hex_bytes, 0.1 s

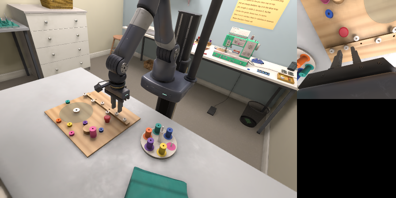R -86 481 564, 0 100 1, -81 0 58, 29. Base. Camera 546, 8 58 81, 99 -14 0

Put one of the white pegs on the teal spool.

7FA7FC852800800800BB9800800800
